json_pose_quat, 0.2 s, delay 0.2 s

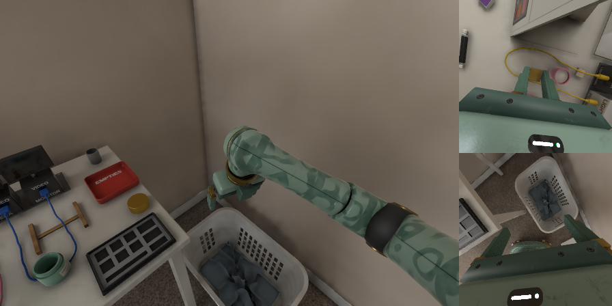R 545 -122 94, 27 6 -96, 18 -98 0, 110. L 439 577 83, -18 29 -94, 84 54 0, 25. Base. Camera 184 -21 542, 76 -19 -62, -25 -97 0
{"right": {"position": [0.545, -0.122, 0.094], "rotation": [0.015, -0.986, -0.091, -0.141], "gripper": 0.110}, "left": {"position": [0.439, 0.577, 0.083], "rotation": [0.153, -0.472, -0.864, -0.086], "gripper": 0.025}, "base": [0.000, 0.000, 0.000]}

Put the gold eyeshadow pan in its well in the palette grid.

{"right": {"position": [0.545, -0.123, 0.094]}, "left": {"position": [0.461, 0.519, 0.114], "rotation": [0.139, -0.589, -0.792, -0.086], "gripper": 0.000}}
